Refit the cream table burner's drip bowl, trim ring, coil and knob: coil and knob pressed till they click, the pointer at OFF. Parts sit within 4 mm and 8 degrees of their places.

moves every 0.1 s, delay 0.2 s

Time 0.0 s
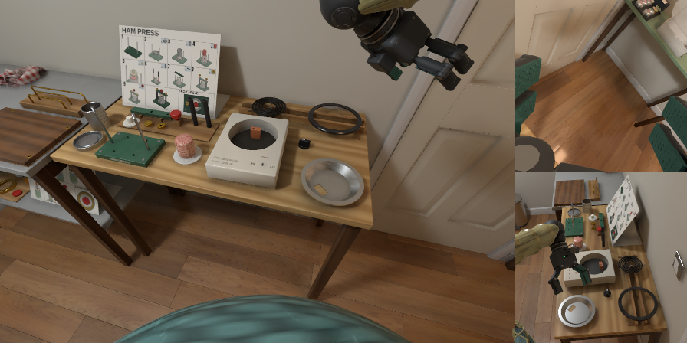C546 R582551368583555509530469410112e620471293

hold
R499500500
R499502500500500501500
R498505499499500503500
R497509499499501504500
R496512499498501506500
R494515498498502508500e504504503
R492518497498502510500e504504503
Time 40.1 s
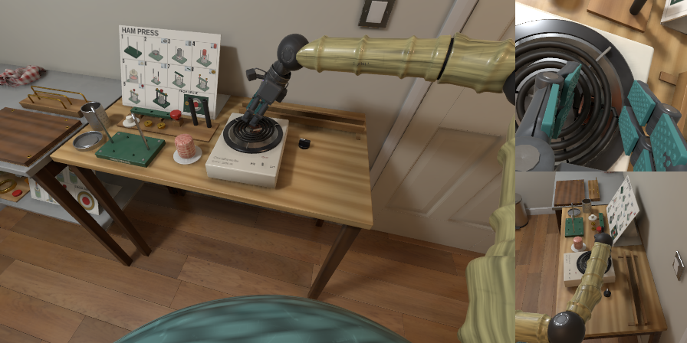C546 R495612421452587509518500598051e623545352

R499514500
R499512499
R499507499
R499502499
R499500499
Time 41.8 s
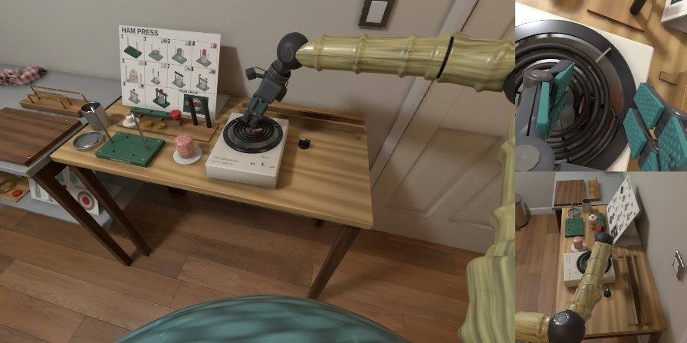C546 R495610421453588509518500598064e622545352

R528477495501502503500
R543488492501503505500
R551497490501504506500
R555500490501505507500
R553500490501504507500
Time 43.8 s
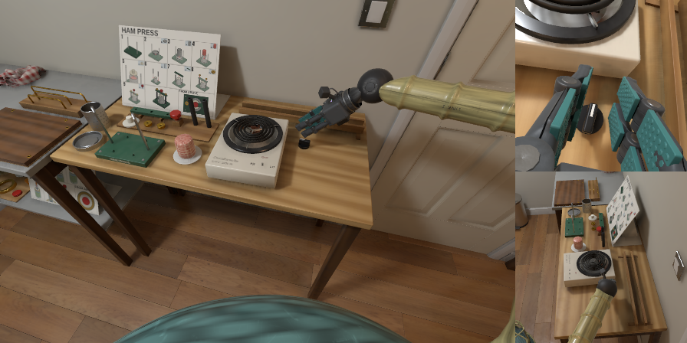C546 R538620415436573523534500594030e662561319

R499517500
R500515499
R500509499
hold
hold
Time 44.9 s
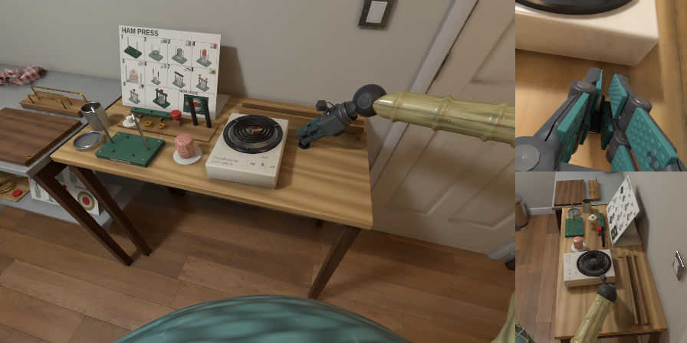C546 R539629415436573523534500594011e662565320

R500498499
R500488499
R499477500
R499466500
R499459499
R499456499
R498458498500501499500
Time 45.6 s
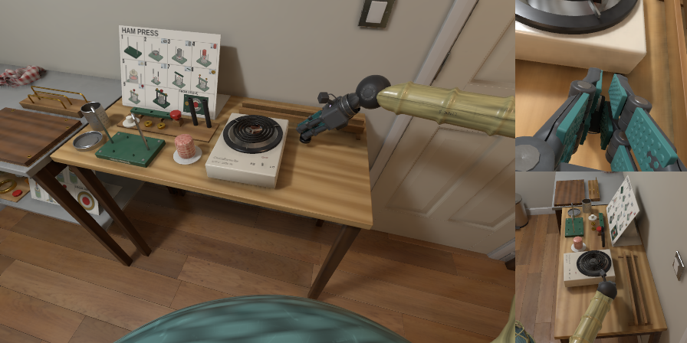C546 R539621415436573523534500594011e662562319

R490468493500509499500
R482479486500518500500
R478490482500522500500e498483498
R478497481500522500500e496486502
R479501482500522500500e493488507
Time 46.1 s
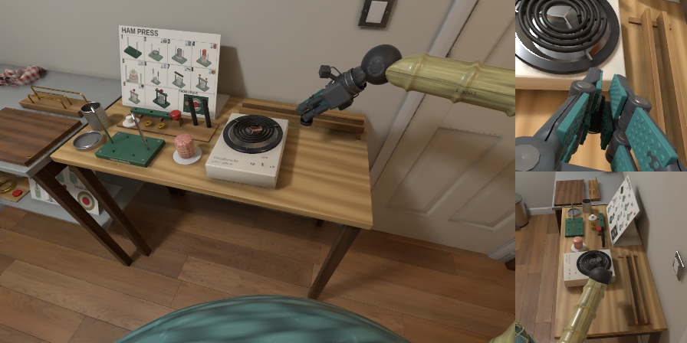C546 R535602412440574532547500588011e662553317

R480501481499523500500e491494512
R479500479499523500500
R478501477500524500500
R476501475500526500500
R475501473500529500500
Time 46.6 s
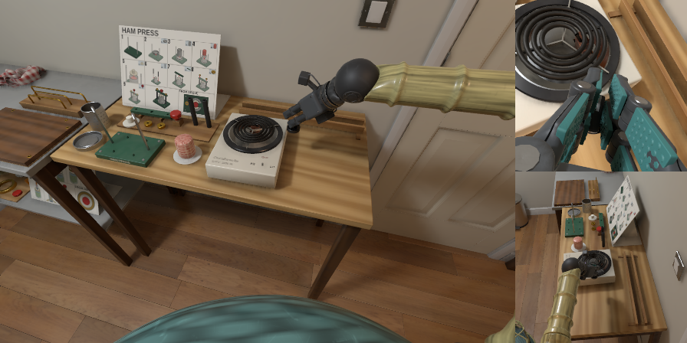C546 R524601401458574553579500562011e657547322

R474501470500531500500
R474501467500531500500e440476546
R474501465499531499500e431476547
R475503466499531499500e425479545
R481508475499522499500
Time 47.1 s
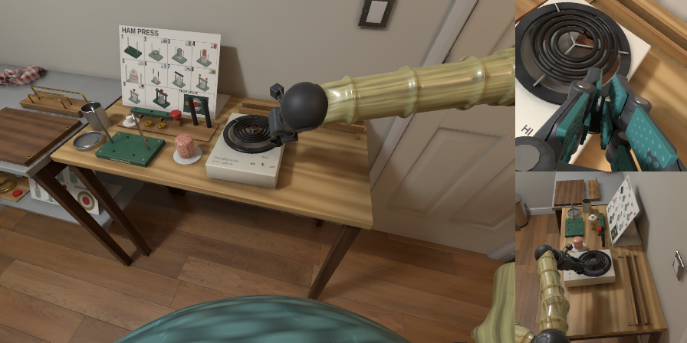C546 R511601386490573568599501514011e635536341

R490514487499511499500
R499512496499504499500
hold
R499501500499500500500
hold
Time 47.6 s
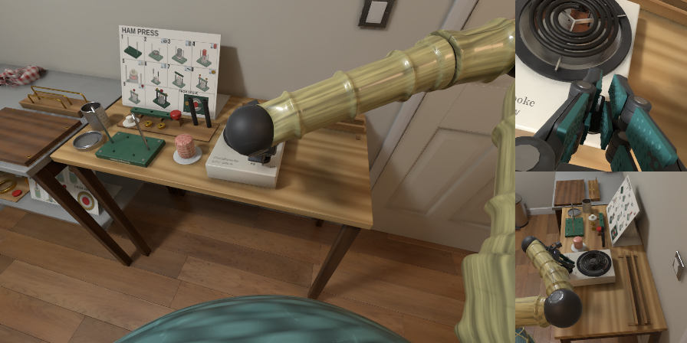C546 R504606375513573567598500481011e611532354

hold
R499504500
R497509500
R497511500
R499510500
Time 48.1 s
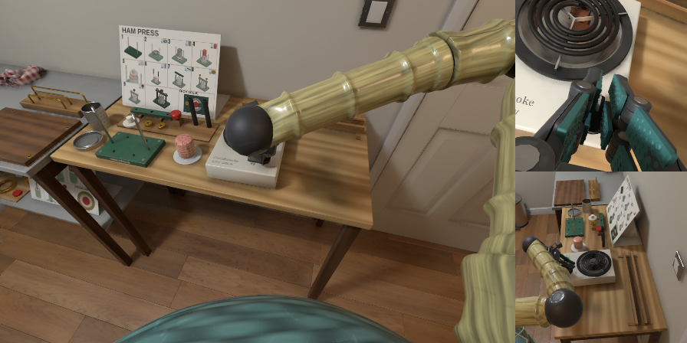C546 R503607375513574567598500481011e611532355

R500506500
hold
hold
hold
R500504499
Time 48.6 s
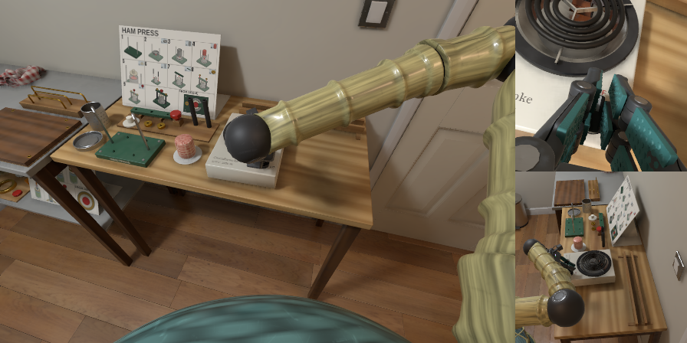C546 R503611375513574567598500481011e610534356

R500508499
R499509500
R499509500
R499509500
hold
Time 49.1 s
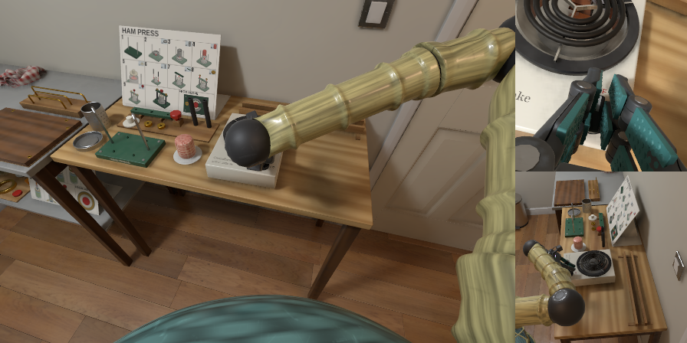C546 R503612375513573568598500481011e609535357

R499505500
R499502500
R499499500
R499498500
R499497500
hold
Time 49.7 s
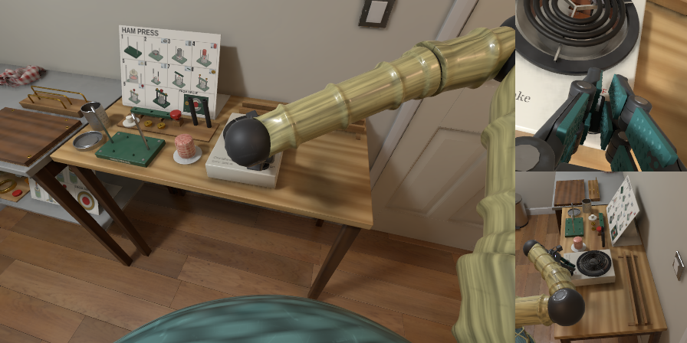C546 R503612375513573567598500481011e609535356

hold
R500500500500500500500
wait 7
R500500500500500500540
R500500500500500500540
R500500500500500500540
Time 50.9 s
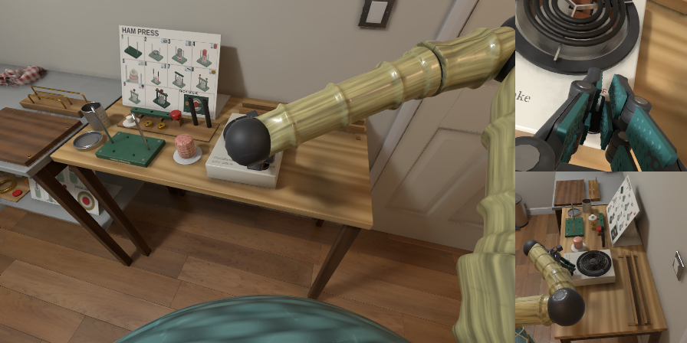C546 R503612375513573567598500481011e609535356

R500500500500500500536
hold
hold
R499497499
R499487499
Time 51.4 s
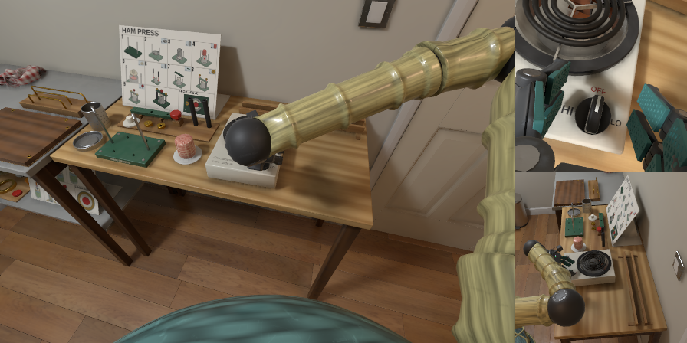C546 R503612375513573567598500481070e609535356

R498476499
R498468495
R497463490
R496459483
R495458478e497476490
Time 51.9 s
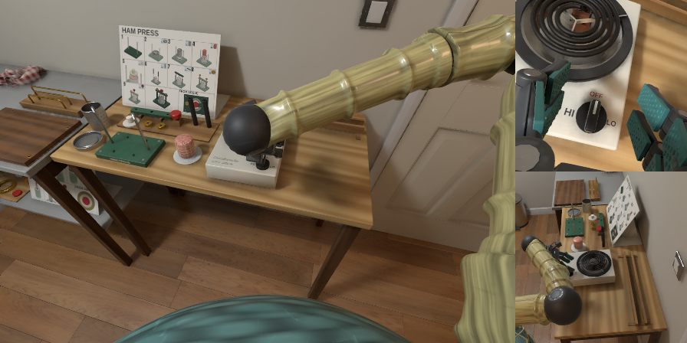C546 R503603374513573567598500481070e610529354

R495460476e496477491
R495464478e495477491
R496472484e496481492
R497481489e497488494
R499490495
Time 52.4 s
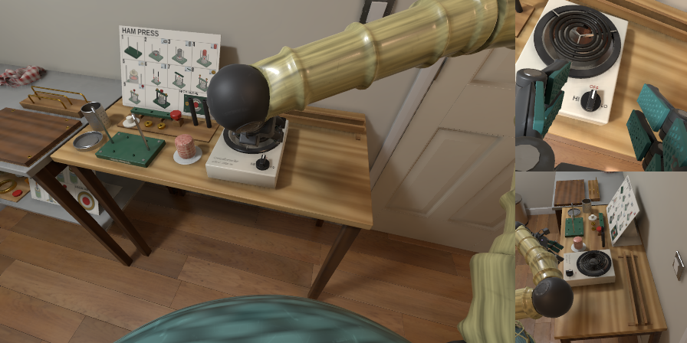C546 R501582363513573567598500481070e609517348

hold
hold
hold
hold
hold
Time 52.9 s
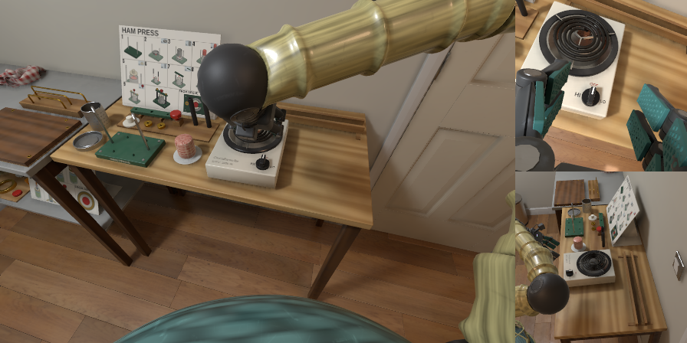C546 R500576360513573567598500481070e609513347

hold
hold
hold
hold
hold
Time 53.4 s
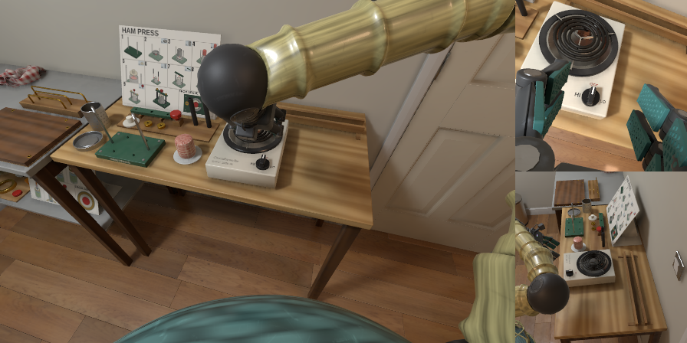C546 R500576360513573567598500481070e609513347

done
